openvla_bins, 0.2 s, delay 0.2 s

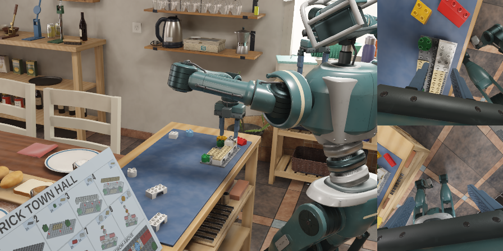R 484 -219 1795, -2 94 34, 89 -14 44, 110. L 155 31 1759, -2 94 35, 90 16 -39, 46. Base. Camera 722, 2 -94 -35

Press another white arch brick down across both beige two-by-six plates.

128 128 128 128 128 128 255 102 140 95 128 136 131 111 128 128 128
